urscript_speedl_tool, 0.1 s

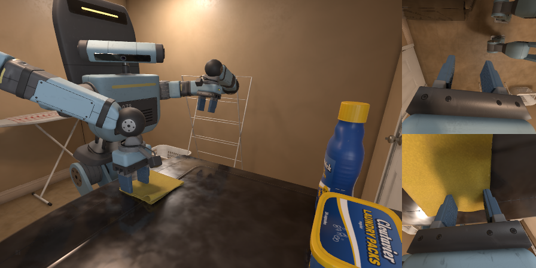R -178 311 542, 1 100 0, -52 0 -86, 50. L 26 168 930, -17 97 -20, -76 0 65, 49. Camera 1369, 1 29 96, 100 -2 0

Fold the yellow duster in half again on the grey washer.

speedl(in_tool([0.029, 0.004, -0.121, 0.00, 0.00, 0.00]), a=5) # right
rq_move(120) # right
speedl(in_tool([0.000, 0.000, 0.000, 0.00, 0.00, 0.00]), a=5) # left
rq_move(122) # left
